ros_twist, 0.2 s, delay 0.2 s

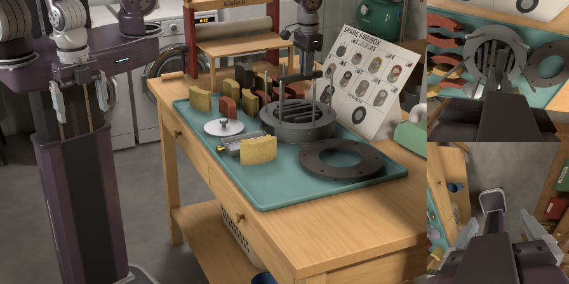R 328 -124 303, 0 0 -100, 0 -100 0, 94. L 289 636 212, -1 0 -100, 96 -28 -1, 15. Base. Camera 1468 -545 792, -74 51 -45, 58 81 -4

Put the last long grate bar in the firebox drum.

right_twist: {linear: {x: -0.002, y: -0.001, z: 0.001}, angular: {x: 0.00, y: 0.00, z: 0.00}}
right_gripper: {position: 0.094}
left_twist: {linear: {x: 0.000, y: 0.002, z: -0.144}, angular: {x: 0.00, y: 0.00, z: 0.00}}
left_gripper: {position: 0.000}
cmd_vel: {linear: {x: 0.000, y: 0.000}, angular: {z: 0.00}}
